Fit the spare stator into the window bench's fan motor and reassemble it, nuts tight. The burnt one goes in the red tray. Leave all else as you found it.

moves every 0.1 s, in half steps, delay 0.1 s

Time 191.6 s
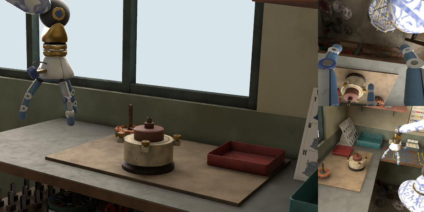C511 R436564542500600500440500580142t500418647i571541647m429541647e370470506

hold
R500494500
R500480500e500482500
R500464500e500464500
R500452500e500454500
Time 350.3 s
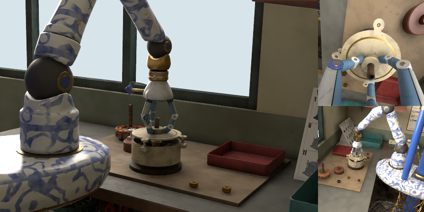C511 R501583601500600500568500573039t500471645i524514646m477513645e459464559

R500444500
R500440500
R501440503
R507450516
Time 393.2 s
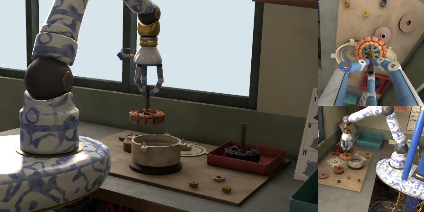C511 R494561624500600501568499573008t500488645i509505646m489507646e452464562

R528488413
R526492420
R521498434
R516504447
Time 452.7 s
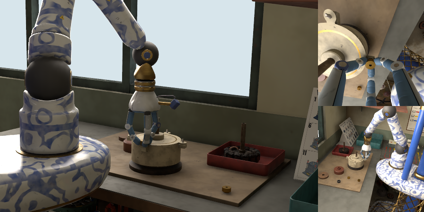C511 R491590581500600500421500439018t500481646i514509646m487508646e439466569

R502498501500514500500
hold
hold
Rt500506497i493494496m506493496
R504500502500496500500t500499500i499500500m501500500
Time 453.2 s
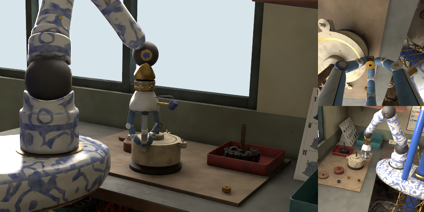C511 R491590581500600500417500444019t500480646i514509646m487508646e438466570

R504500502500494500500i501500500m499500500
R502500501500484500500t500498500i501500500m499500500
R502500501500446500500t500498500i502500499m498500499
R502500501500408500500t500497500i502500499m498500499
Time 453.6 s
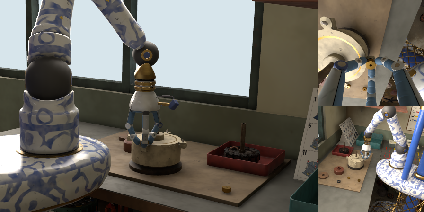C511 R491590581500600500428500430023t500479646i516511647m485510646e439465568

R500500500500390500500t500496500i503501499m497501499
R500500500500386500500t500497500i503501500
R500498500499384502500t500499500i502500500m499501500
R500498500499384502500
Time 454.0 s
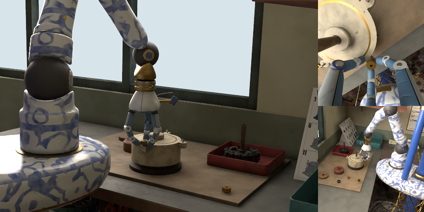C511 R491590581500600500502500400029t500475646i519511646m482511645e445463563

R500500500500386500500t500501500i501501500m498501500
R500500500500386500500m498501501
R500500500500386500500m497501501
R500500500500386500500t500500501
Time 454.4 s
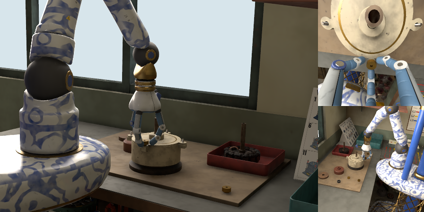C511 R491590581500600500576500435031t500476646i520512646m481512646e449461558

R500500500499386502500
R500500500499386502500i501500500
R500500500502386501500i502500501
R500500500502386501500
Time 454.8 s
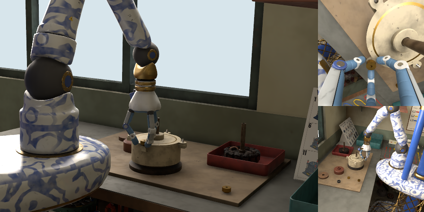C511 R491589581500600500599500512032t500476647i520512646m479512646e453461554

R500500500500386500500
R500500500500388500500
R500500500499388502500
R500500500499386502500
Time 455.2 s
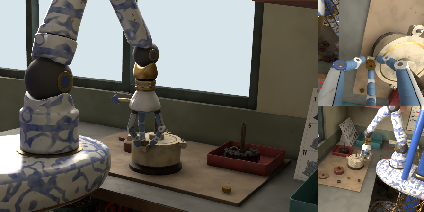C511 R491589581500600500558500581032t500476647i521512647m479512646e456460551

R500500500500384500500
R500500500500384500500e506500494
R500500500500386500500
R500500500500388500500
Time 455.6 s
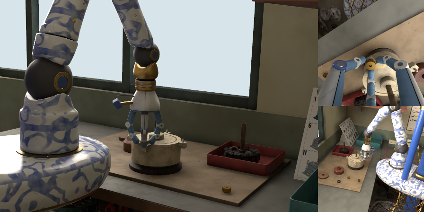C511 R491589581500600500479500598032t500476647i521512647m479512646e458460549

R500500500500386500500i499500500
R500500500500384500500
R500500500500386500500
R500500500500394500500
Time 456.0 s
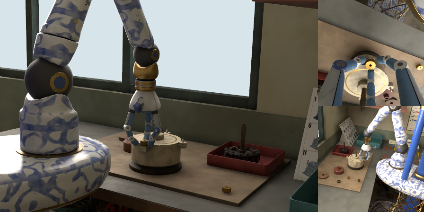C511 R491589581500600500413500550032t500476647i521512647m479512646e460460547

R500500500500432500500
R500500500500474500500
hold
hold
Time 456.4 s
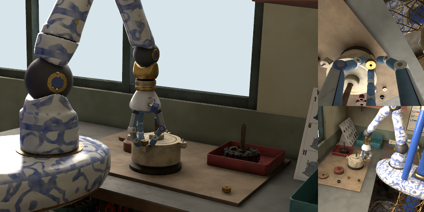C511 R491589581500600500402500521032t500476647i521512647m479512646e461461546

Rt500503500i497498500m502499501
R499500497500502500500t500506500i495497500m504498500
R499500497500504500500m504498500
R500502500500506500500t500506500i495497500m505497500
R500500500500508500500t500500499i495497500m504498500
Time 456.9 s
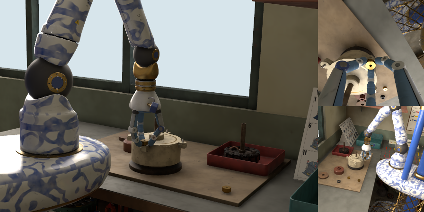C511 R491589581500600500403500523022t500481647i516509647m483510647e461460546

R500500500500518500500i499499499m504497500
R500502500500554500500t500505498i496497498m503498499
R500502500500590500500t500511497i490495495m508495496
R500502500500608500500t500515494i483492491m513491492
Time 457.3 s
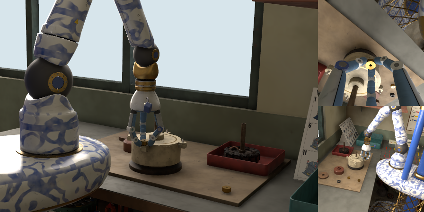C511 R491589581500600500418500557020t500481647i516508647m486510647e460460547

R498500499500612500500t500516493i482491490m515489491
R498500499500610500500m514488490
R500500500500612500500
R500500500499610502500
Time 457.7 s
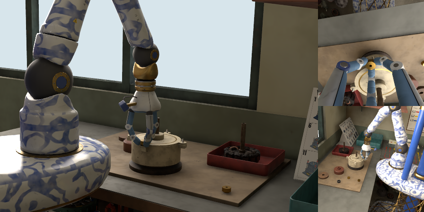C511 R491589581500600500485500599018t500483647i514508647m486510646e458460549

R500500500499610502500
R499500497500610500500
R499500497500612500500
R498500499500610500500
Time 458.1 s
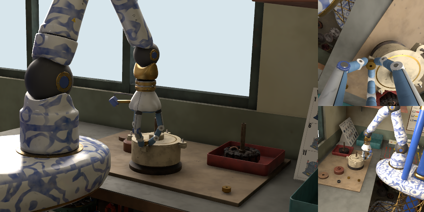C511 R491589581500600500561500579018t500483647i515507647m486511646e455460551

R500500500500610500500
R499500497498612499500t500513494i482493491m515485490
R499500497498612499500e480502519
R499500497500610500500
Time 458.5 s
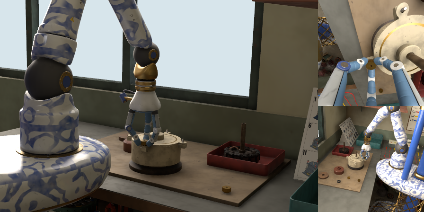C511 R491589581500600500599500511018t500483647i514508647m485510646e452461554

R499500497500602500500
R499500497500568500500
hold
hold
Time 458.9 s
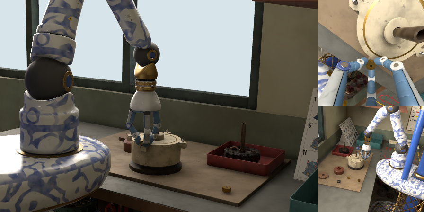C511 R492589581500600501592500462018t500483647i514508647m485510646e451461556

hold
R496500498498536499500
R496500498498574499500
R498500499499590502500m514485490
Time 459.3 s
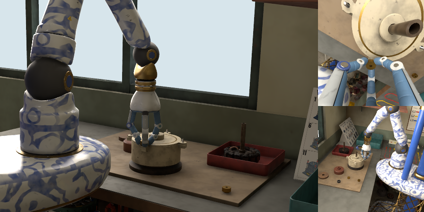C511 R492589581501600500580500439018t500483647i514508647m485510646e449461557

R499500497499592502500
R496500498500594500500
R498500499501594498500
R500500500500594500500i480491488m512488491
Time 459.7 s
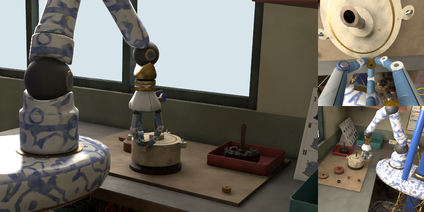C511 R491589581500600501524501403018t500483647i515509647m486508646e446462560

R500500500500592500500t500512495i482492491m510489493
R500500500498592499500t500511495i485493492m509491494e476512530
R500500500498586499500t500512495i483492491m511489493
R500500500500556500500t500514494i481492490m512488492
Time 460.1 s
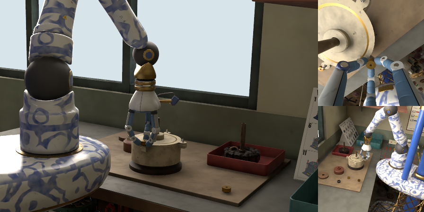C511 R491589581500600500460500408019t500483647i516508647m486509646e442464565

Rt500514493i480492489m513486490
Rm513486491
Ri480493489
R500500500497506501500
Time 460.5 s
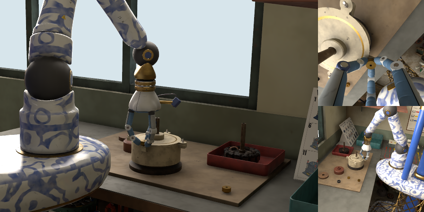C511 R491589581500600501452501412018t500483647i516508647m486509646e442464566

R500500500499528502500
R500500500500552500500
R498500499500564500500
R498500499500562500500t500514494i479494490m512485491
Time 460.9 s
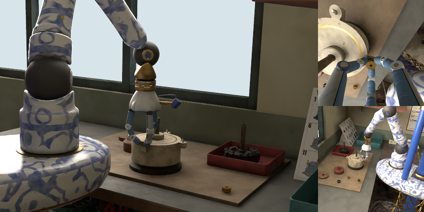C511 R491589581500600500427500432018t500483647i517506647m487509646e439465568

R498500499500538500500i478497489
R499500497500516500500
hold
Ri477498489m511484491
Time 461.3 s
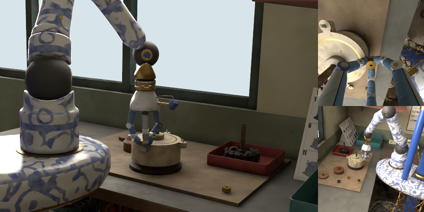C511 R491589581500600501416501445018t500483647i517506647m487509646e438466570

Rt500510495i484495492m509488493
Rt500504499i494499498m503496498
R500500500499498502500t500499500i500501500m500501500
R501500498497494501500t500499500i501502500m499501500
R501500498498484499500t500498500i501502500m498501500
R499500497500446500500t500498500i501502500m498501500
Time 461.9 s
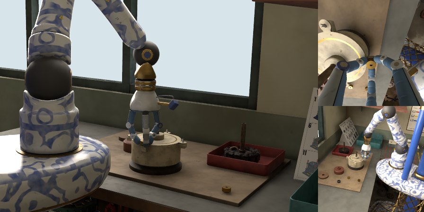C511 R491589581500600500418500443022t500481647i519506647m485511646e438466570

R500502500500404500500t500495500i504504500m495502500
R500502500500382500500t500495499i503504499
R500500500499378502500t500494500i501503499m496501500
R500500500499378502500m498500500
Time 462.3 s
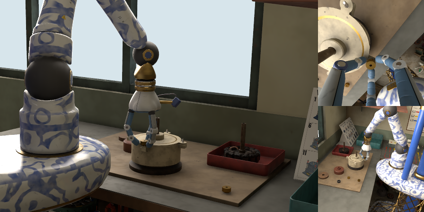C511 R491590581500600500473500404031t500476646i522510647m481512646e444463564

R502500501500380500500i499501500
R500500500500378500500
R498500499499378502500i500501500
R500500500499380502500t500500501
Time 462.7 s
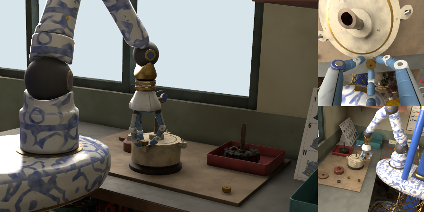C511 R491589581500600500558500419033t500474646i521511647m480512646e449461558

R500500500500380500500t500502499i497498499m503498499
R500500500502380501500t500504499i496498499m504497499
R501500498501388503500t500502500i501500501m499500501
R503500499500428500500i502501501m498501501
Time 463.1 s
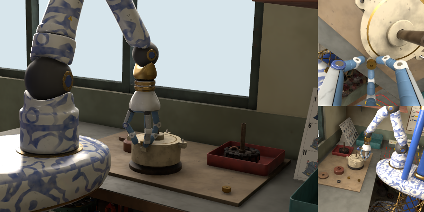C511 R491589581500600500600500492028t500476646i518510646m482510646e453461555

R500500500500472500500
Ri503501500
hold
Rt500503500i498499501m503498500
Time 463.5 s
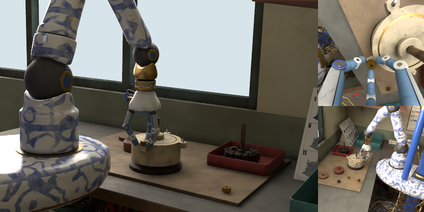C511 R491589581500600500599500515031t500476647i520511646m480512647e453461554

Rt500505500i497498501m505497500
R501498503500502500500t500505500i496498501
R502500501500504500500t500505500i495497500m505497500
R500500500500506500500t500505500i495497500m501500500
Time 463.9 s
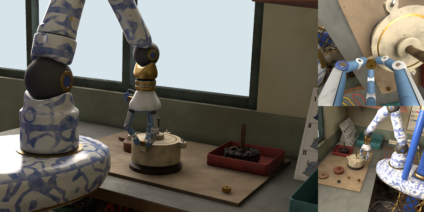C511 R492589581500600500599500513022t500481647i517509647m483509647e453461554

R500500500500510500500t500500499i494497499
R500502500500518500500t500504498i494497497m507496497
R500502500500542500500t500510495i487493493m515491492
R498500499500568500500t500516493i482491489m521488488
